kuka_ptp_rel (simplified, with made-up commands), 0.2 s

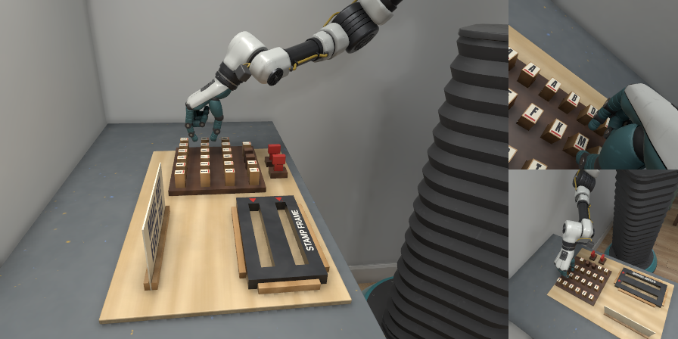R joints 0 43 76 17 -52 46, 409 -598 74, 0 0 -100, 71 -70 0, 16, tips 15 25 125, 15 69 126, 6 44 74, -10 40 66, -21 39 60. Torso joints 448. Base. Camera 968 -14 387, -71 -54 -45, -62 79 3

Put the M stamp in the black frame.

PTP_REL {A1 -0.08, A2 0.06, A3 0.16, A4 0.01, A5 -0.08, A6 0.09}
GRIP(16.4)
